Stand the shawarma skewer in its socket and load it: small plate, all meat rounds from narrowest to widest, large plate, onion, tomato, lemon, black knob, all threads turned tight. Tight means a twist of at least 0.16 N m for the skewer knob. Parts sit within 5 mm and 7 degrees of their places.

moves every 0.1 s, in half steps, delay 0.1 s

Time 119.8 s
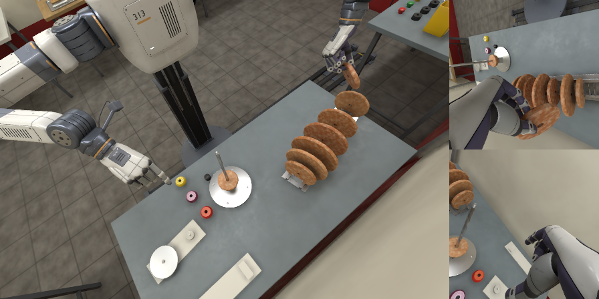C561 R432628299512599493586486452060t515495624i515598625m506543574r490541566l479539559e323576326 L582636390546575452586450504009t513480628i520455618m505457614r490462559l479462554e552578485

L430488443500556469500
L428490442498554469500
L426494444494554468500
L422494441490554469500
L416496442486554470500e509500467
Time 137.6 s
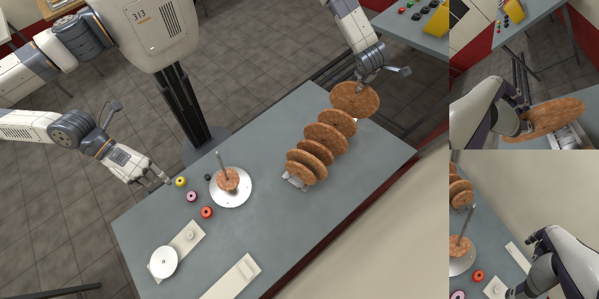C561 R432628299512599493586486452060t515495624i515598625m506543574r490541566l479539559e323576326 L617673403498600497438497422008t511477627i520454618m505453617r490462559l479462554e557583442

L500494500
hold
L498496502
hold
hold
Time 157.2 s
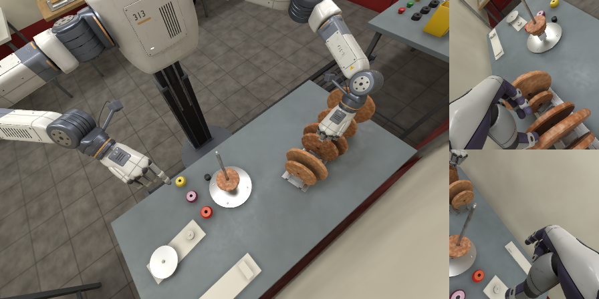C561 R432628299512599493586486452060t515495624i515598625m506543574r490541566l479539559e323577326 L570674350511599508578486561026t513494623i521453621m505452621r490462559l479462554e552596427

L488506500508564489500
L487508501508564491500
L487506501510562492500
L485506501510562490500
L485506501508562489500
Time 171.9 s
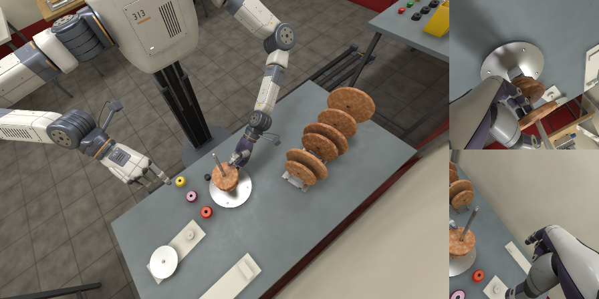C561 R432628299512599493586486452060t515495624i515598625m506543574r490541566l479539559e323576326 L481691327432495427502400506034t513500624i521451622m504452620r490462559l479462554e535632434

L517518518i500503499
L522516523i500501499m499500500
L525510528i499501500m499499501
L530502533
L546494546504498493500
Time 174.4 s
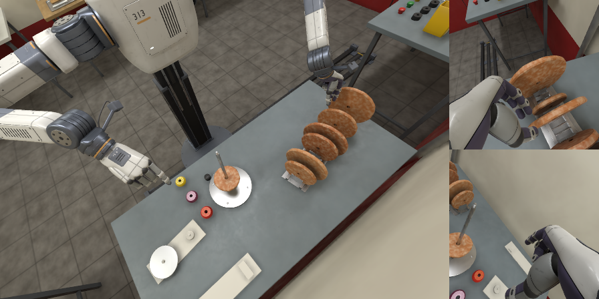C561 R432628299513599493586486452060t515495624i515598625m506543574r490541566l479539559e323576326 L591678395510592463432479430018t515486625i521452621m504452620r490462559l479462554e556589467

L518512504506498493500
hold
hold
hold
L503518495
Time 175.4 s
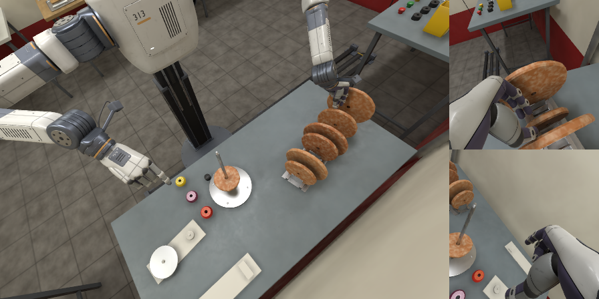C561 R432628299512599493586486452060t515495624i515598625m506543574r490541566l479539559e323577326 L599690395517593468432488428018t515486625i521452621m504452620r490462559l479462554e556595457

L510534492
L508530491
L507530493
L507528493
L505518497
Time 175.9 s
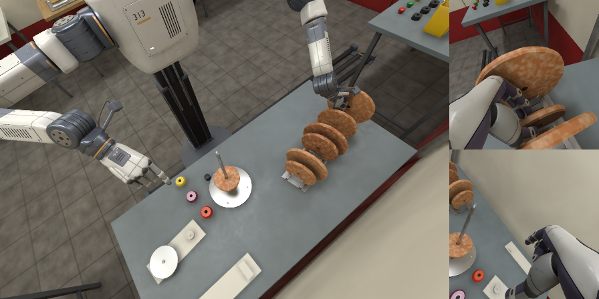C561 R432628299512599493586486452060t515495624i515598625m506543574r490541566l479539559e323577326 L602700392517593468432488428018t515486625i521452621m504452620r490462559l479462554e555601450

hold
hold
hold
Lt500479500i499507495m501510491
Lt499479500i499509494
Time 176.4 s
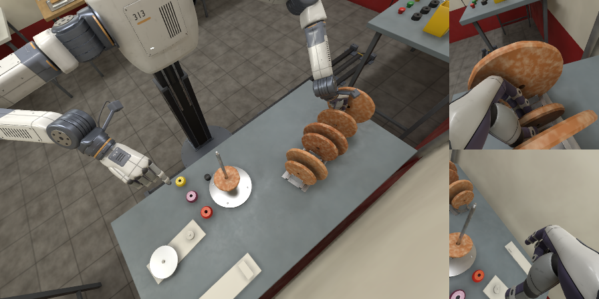C561 R432628299512599493586486452060t515495624i515598625m506543574r490541566l479539559e323577326 L603702392517593468432488428017t515485625i521453621m504452620r490462559l479462554e554603449

Lt499479499i499508494m501508492
Lt498475497i499511492m500512489
Lt496472495i497514490m500513488
Lt495468493
Lt496461489
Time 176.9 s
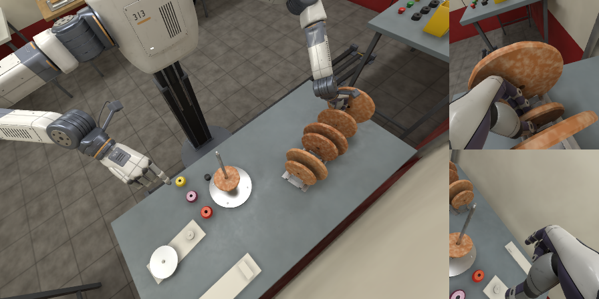C561 R432628299513599493586486452060t515495624i515598625m506543574r490541566l479539559e323577326 L603702392517593468432488428008t513478627i521455619m505455617r490462559l479462554e554602449

Lt497458487i498513491m500514487
Lt497458486m500515487
hold
hold
hold
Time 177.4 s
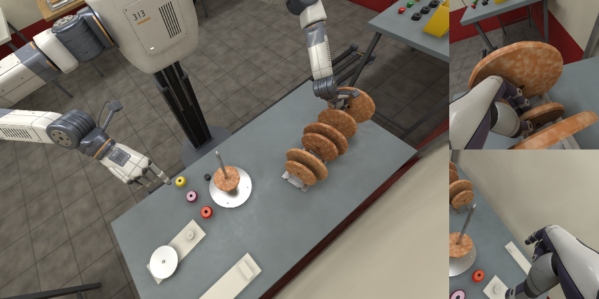C561 R432628299513599493586486452060t515495624i515598625m506543574r490541566l479539559e323577326 L603702392517593468432488428008t512477627i521454619m505453617r490462559l479462554e554602448

L497482504
L493462507
L488442510
L483434515
L480430516
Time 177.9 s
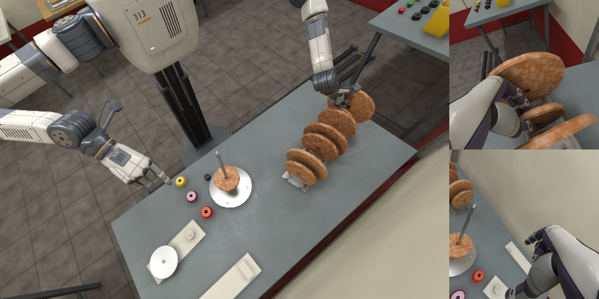C561 R433628299512599493587486452060t515495624i515598625m506543574r490541566l479539559e323577326 L601694394517593468432488428008t512476627i521454619m505453617r490462559l479462554e556598453

L481428514
L485412511
L490392508
L494374507
L493368503e498450540
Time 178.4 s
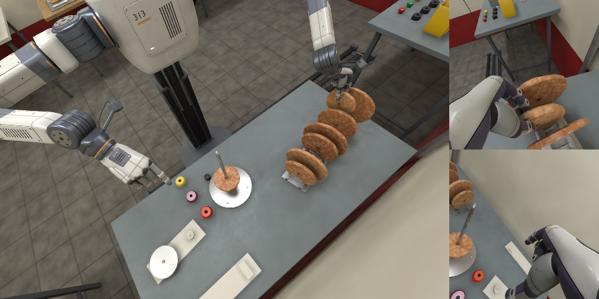C561 R433628299512599493586486452060t515495624i515598625m506543574r490541566l479539559e323577326 L597671397517593468432488428008t511477627i521454619m505453617r490462559l479462554e557588465

L479378492497500505500
L458398477493500513500
L427432458487502524500
L404462443481502533500
L389480436476504538500
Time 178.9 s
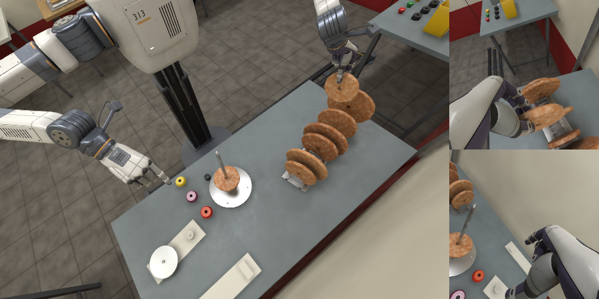C561 R432628299512599493586486452060t515495624i515598625m506543574r490541566l479539559e323577326 L585645391506592462433475430008t511477627i521454619m505453617r490462559l479462554e556579472

L386486438476506538500
L382488437473506539500e503496484
L384486437473508541500
L385486435471508543500
L387490436471510543500
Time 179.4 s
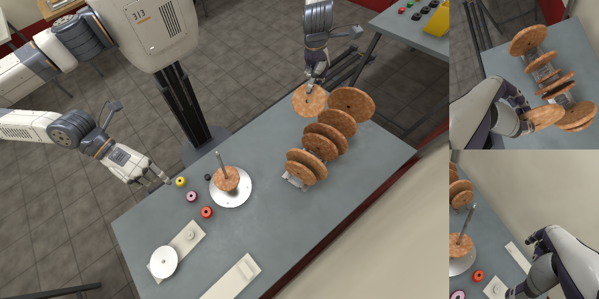C561 R432628299512599493587486452060t515495624i515598625m506543574r490541566l479539559e323576326 L554641375474578443445440442008t511476627i521454619m505453617r490462559l479462554e557578469

L385490435467510542500
L385490435464510544500
L385490433464510544500e502522480
L386492431462510543500e502524472
L384496429460510543500
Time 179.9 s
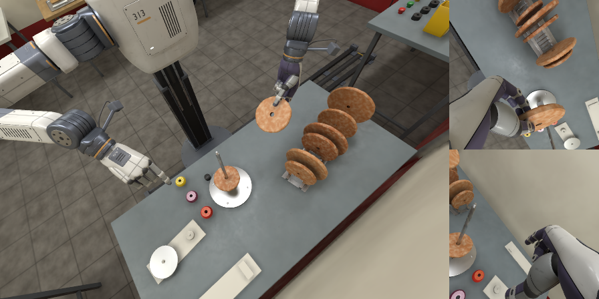C561 R432628299512599493586486452060t515495624i515598625m506543574r490541566l479539559e323576326 L523636358445544429469410468008t511476627i521454619m505453617r490462559l479462554e557583465

L386500427461510541500
L387504424461508539500
L390510420462506537500
L396520419467504532500e481570423
L408528424475502523500
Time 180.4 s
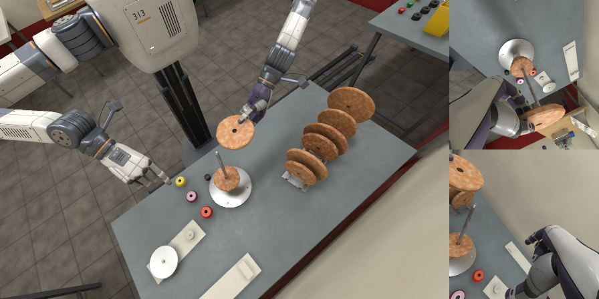C561 R432628299512599493586486452060t515495624i515598625m506543574r490541566l479539559e323576326 L494635339432499427501400501008t511476627i521454619m505453617r490462559l479462554e556596452

L431528439485500513500
L454524458
L478516477
hold
hold
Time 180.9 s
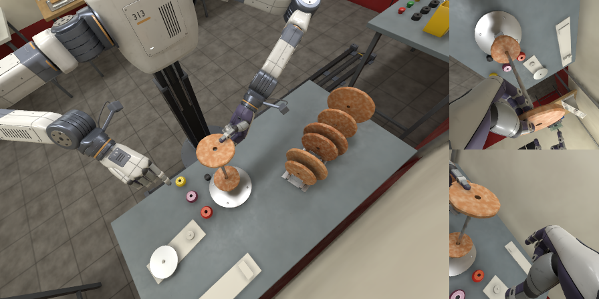C561 R432628299512599493586486452060t515495624i515598625m506543574r490541566l479539559e323576326 L481640327432487428509401509008t511476627i521454619m505453617r490462559l479462554e551606437

hold
hold
L498498500502500498500
L500498500504500499500
L500498502507500497500
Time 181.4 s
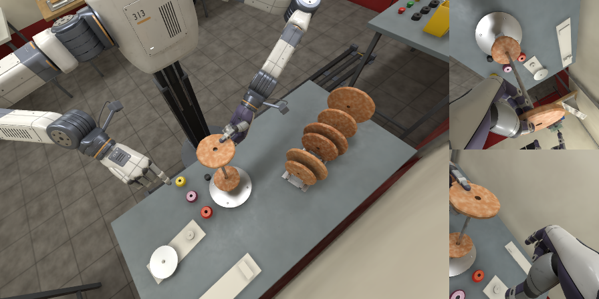C561 R432628299512599493586486452060t515495624i515598625m506543574r490541566l479539559e323576326 L481640327432488428509401508008t511476627i521454619m505453617r490462559l479462554e551606437

L502498502509500498500
L500500502507500497500
L500508500504500499500
L498510500
L500512500
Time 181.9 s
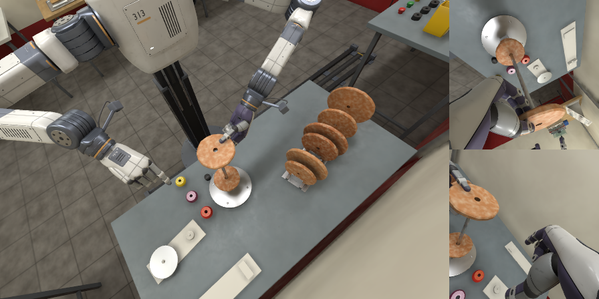C561 R432628299512599493586486452060t515495624i515598625m506543574r490541566l479539559e323576326 L481641328432493427507400503008t511476627i521454619m505453617r490462559l479462554e552604435

L500512502500500500500
L500512502
L500510500
L500512500
L500512500
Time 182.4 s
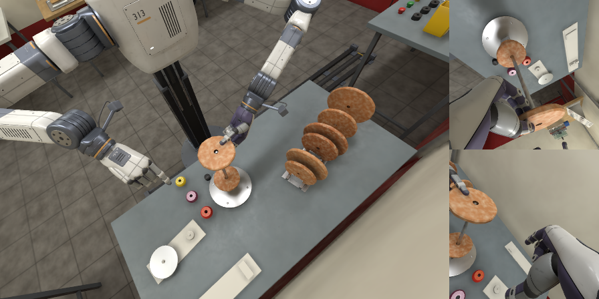C561 R432628299512599493586486452060t515495624i515598625m506543574r490541566l479539559e323576326 L481644328432494427507400503008t511476627i521454619m505453617r490462559l479462554e551605435

L500512500
L500508500
hold
hold
hold
L500524500
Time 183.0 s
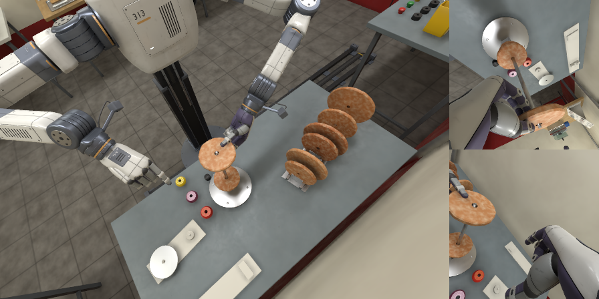C561 R432628299512599493586486452060t515495624i515598625m506543574r490541566l479539559e323576326 L481647328432494427507400503008t511476627i521454619m505453617r490462559l479462554e551607435

L500550500
L500578500
L500592500
L500606500
L500606500
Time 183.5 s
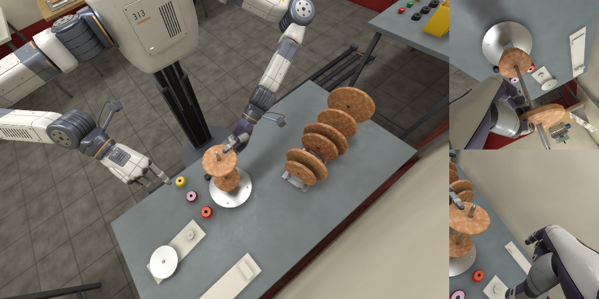C561 R432628299512599493586486452060t515495624i515598625m506543574r490541566l479539559e323576326 L481661328432493427507400503008t510476627i521454619m505453617r490462559l479462554e547615435

L502602502
L502588502
L500568500
L500546500
L500524500
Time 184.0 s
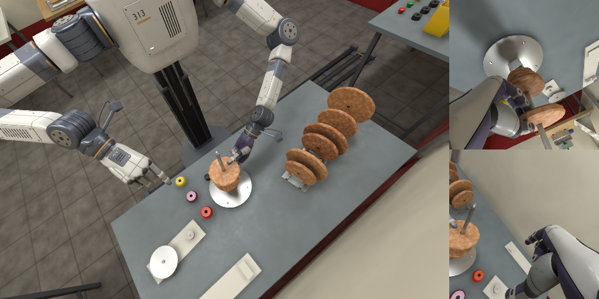C561 R432628299512599493586486452060t515495624i515598625m506543574r490541566l479539559e323576326 L481685328432493427507400503008t510476627i521454619m505453617r490462559l479462554e537630436

hold
hold
hold
Lt504517498i499499502m499498504
Lt509523498i499501502m499499504
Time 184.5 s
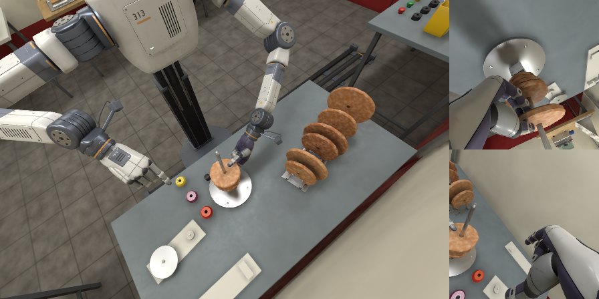C561 R432628299512599493586486452060t515495624i515598625m506543574r490541566l479539559e323576326 L481688328432494427507400503008t510476627i521454619m505453617r490462559l479462554e535632436

Lt513522497i498502501
Lt509513498i499499502m499498503
Lt497504498i500498501m500499500
Lt491502500i502497501m501500499
Li502497500m501501498
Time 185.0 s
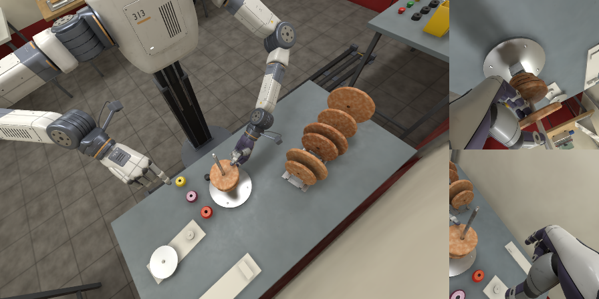C561 R432628299512599493586486452060t515495624i515598625m506543574r490541566l479539559e323576326 L481688328432493427507400503032t521499624i519453623m504451622r490462559l479462554e535632436

Lt496501500i503496500
Li501500498m500501499
Li500502499m500501499
Lt499500500m500502498
Li499502500
hold
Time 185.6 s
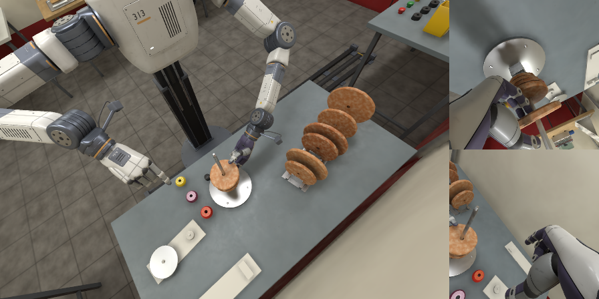C561 R432628299512599493586486452060t515495624i515598625m506543574r490541566l479539559e323576326 L481688328432493427507400503034t513500624i521451621m505452620r490462559l479462554e535632436

L503504505
L510512512i499501500m499502500
L518518520m499501501
L522518523i500501500m499500502
L529512528m501499502
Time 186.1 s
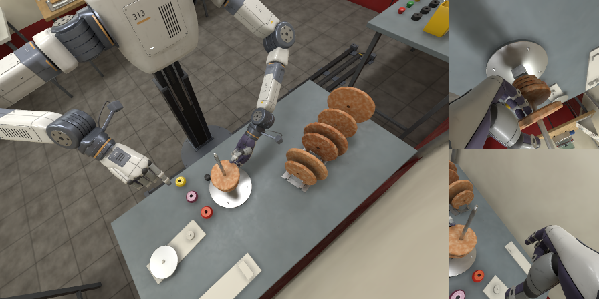C561 R432628299513599493586486452060t515495624i515598625m506543574r490541566l479539559e323576326 L483690330432493427507400503032t512500624i520452622m504453620r490462559l479462554e535633438

L533504537m501499501
L553490548506498493500m502499499
L577480561516496481500t501495500m501500499
L603468566525496468500t502490501m500500499
L614464562532494462500t502489501
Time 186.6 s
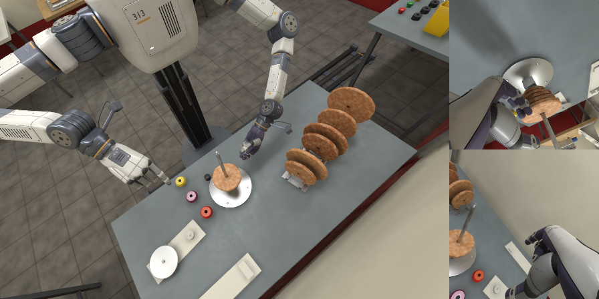C561 R432628299513599493586486452060t515495624i515598625m506543574r490541566l479539559e323576326 L495690341433501426500400498032t512499624i521453621m505452620r490462559l479462554e542627448

L624462554538492457500t502491500
L625462548542492456500e539406510
L626460544542492456500t501497500
L628458543542492456500
L624460540542494456500t500499500
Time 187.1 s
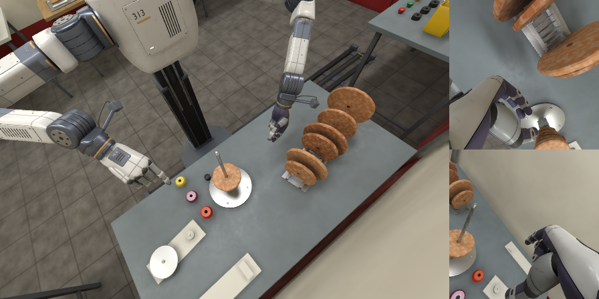C561 R432628299513599493586486452060t515495624i515598625m506543574r490541566l479539559e323576326 L527682355447548430466412466019t515487624i521453621m505452620r490462559l479462554e555602453

L625460538543494458500
L627460537543494458500
L625464536543496458500e506464462
L621470535543496460500e503468454
L622478533545496460500
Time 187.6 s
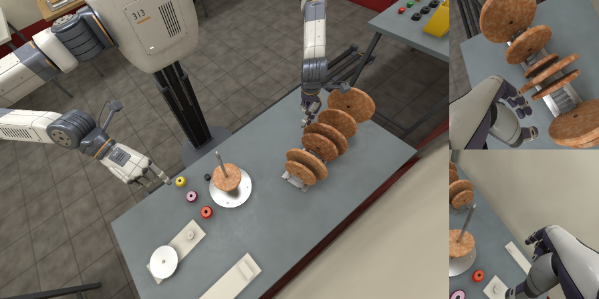C561 R432628299512599493586486452060t515495624i515598625m506543574r490541566l479539559e323576326 L560674366475585453442448438018t515486625i521453621m505452620r490462559l479462554e557591450

L601496525540498465500
L569518514530498474500
L538524506520500482500
L516516501
hold
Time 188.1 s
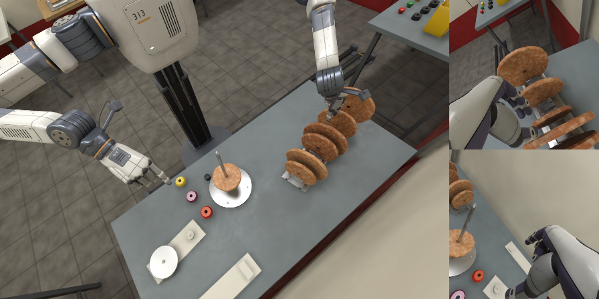C561 R432628299512599493586486452060t515495624i515598625m506543574r490541566l479539559e323576326 L583674373500598480434485426018t515486625i521453621m505452620r490462559l479462554e556589438

hold
hold
hold
hold
L498502500
L498502500
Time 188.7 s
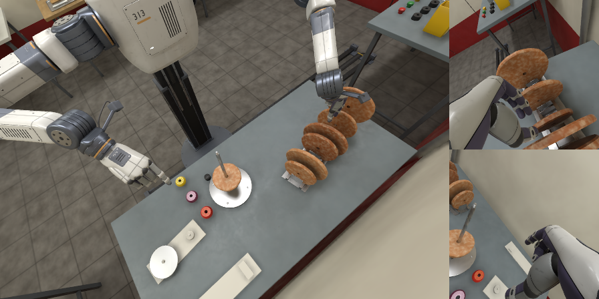C561 R432628299512599493586486452060t515495624i515598625m506543574r490541566l479539559e323576326 L584675373502598481434487426018t515486625i521453621m505452620r490462559l479462554e556589437

hold
hold
L503520496
L503540495
L505558495
L507564493
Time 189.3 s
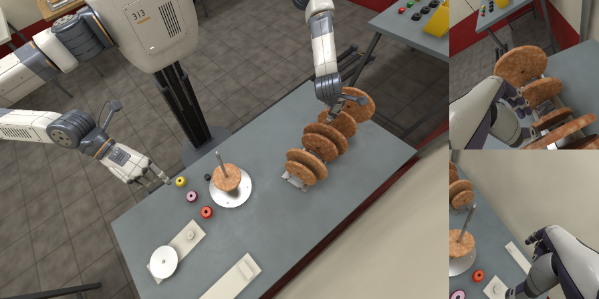C561 R432628299512599493586486452060t515495624i515598625m506543574r490541566l479539559e323576326 L584679372502598481434487426018t515486625i521453621m505452620r490462559l479462554e555592435

L507562495
L505552495
L505542497
L503536496
L503534496
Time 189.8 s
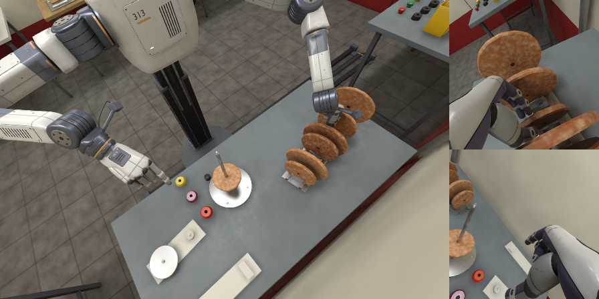C561 R432628299512599493586486452060t515495624i515598625m506543574r490541566l479539559e323576326 L586693371502598481434487426018t515485625i521453621m505452620r490462559l479462554e552600430

L503530496
L502520498
hold
hold
hold
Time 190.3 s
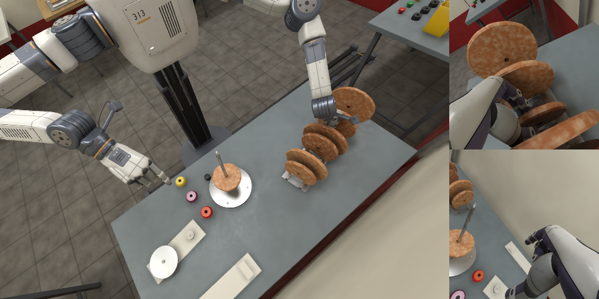C561 R432628299512599493586486452060t515495624i515598625m506543574r490541566l479539559e323576326 L586699370502598481434487426018t515485625i521453621m505452620r490462559l479462554e549604427

hold
hold
L500498500
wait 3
Lt500480500i500505496m500510491
Lt499479500i499507495
Lt500479500i499507495m500509492
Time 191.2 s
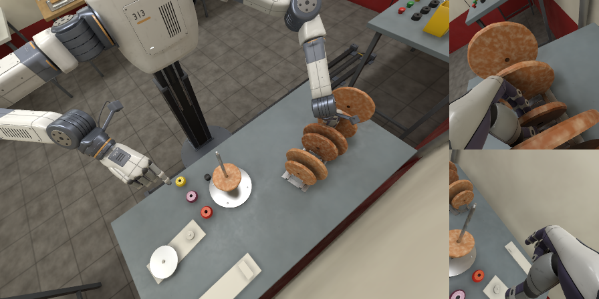C561 R432628299512599493586486452060t515495624i515598625m506543574r490541566l479539559e323576326 L586699370502598481434487426013t515482625i521454621m505454618r490462559l479462554e550603427

Lt499477498i499510493m501512489
Lt498472496i500512492m501513488
Lt498465492
L500502500t499458488i499512492
Lt499458486m502515487
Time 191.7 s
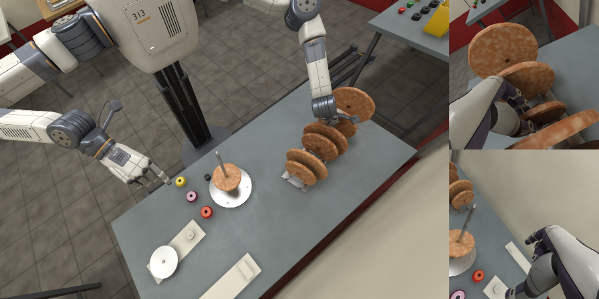C561 R432628299512599493586486452060t515495624i515598625m506543574r490541566l479539559e323576326 L586699370502598481434487426008t513477627i520454620m504453617r490462559l479462554e550603427

Lt500457485
hold
hold
L498484502
L495464503
L495442503
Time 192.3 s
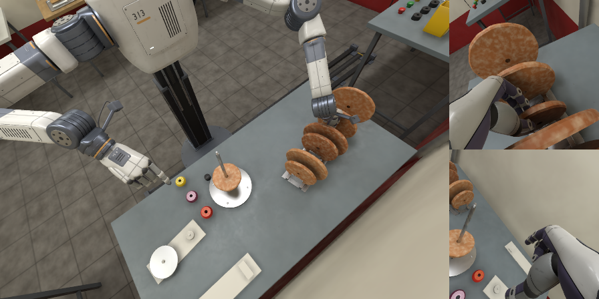C561 R432628299512599493586486452060t515495624i515598625m506543574r490541566l479539559e323576326 L586698370502598481434487426008t512475627i521452620m504452618r490462559l479462554e550603428

L493432505
L493428505
L493430507
L493422505
L495410503
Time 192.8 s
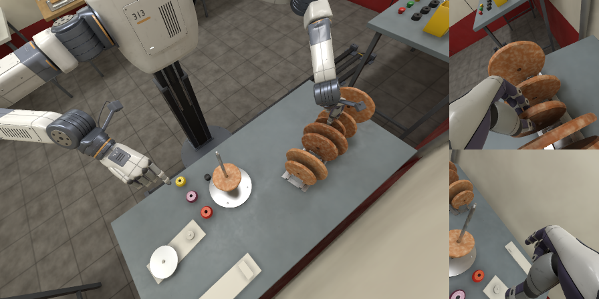C561 R432628299513599493586486452060t515495624i515598625m506543574r490541566l479539559e323576326 L585682372502598481434487426008t512475627i521452620m504452618r490462559l479462554e554593434

L498390502
L497378504e510440529
L494370499498500502500e508438528
L487374493494500507500e505448526
L458400475483502521500e503464527
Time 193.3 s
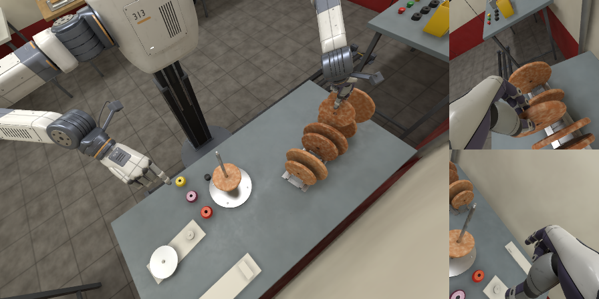C561 R432628299512599493586486452060t515495624i515598625m506543574r490541566l479539559e323577326 L583653372502598480434486426008t512475627i521452620m504452618r490462559l479462554e557580442

L425434456470502537500e502482521
L403464447463504541500e502500521
L391478445460504543500e502512521
L388490448462504543500e501520516
L384496447460506543500e501522516
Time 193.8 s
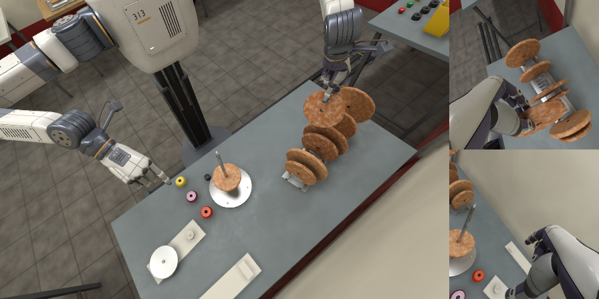C561 R432628299512599493586486452060t515495624i515598625m506543574r490541566l479539559e323576326 L564636361475587458441451436008t512475627i521452620m504452618r490462559l479462554e558576448

L383500451460506543500e500524518
L381502455460506543500
L378504458459504542500
L378506458457504542500
L379506461457504542500
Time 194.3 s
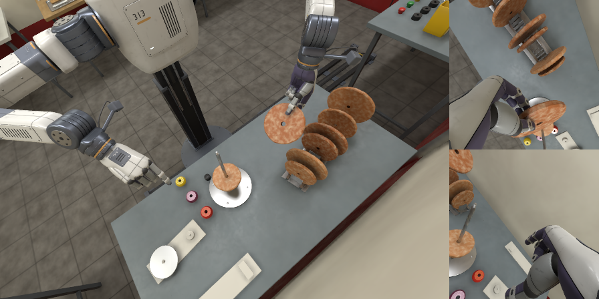C561 R432628299512599493586486452060t515495624i515598625m506543574r490541566l479539559e323576326 L532635348445553435464415461008t512474627i521452620m504452618r490462559l479462554e558583451

L376508460459506542500
L376512460459504541500
L374518456459504539500e485566474
L381524451463502533500e480568459
L394528449470500526500
